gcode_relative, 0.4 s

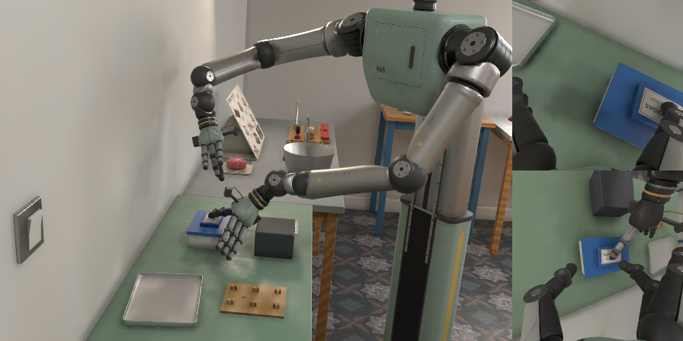R 503 -319 172, 1 54 -84, 56 70 46, 64, tips 0 -41 145, 23 102 129, 0 40 147, -23 101 131. L 603 -151 54, 68 -30 -67, -29 -95 12, 126, tips 0 99 128, 23 -102 129, 0 -102 129, -23 -102 129. Base. Camera 1341 1225 754, -51 -81 -31, -85 52 5

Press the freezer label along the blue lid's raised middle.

T1 G91 G1 X-1.1 Y-2.6 Z3.7 A0.0 B0.0 C0.0 S89.3
T1 M100 (thumb) 0.0 -7.2 0.1
T1 M100 (middle) 0.0 7.1 0.1
T2 G91 G1 X-13.0 Y-16.1 Z-0.1
T2 M100 (thumb) 0.0 2.2 -2.4
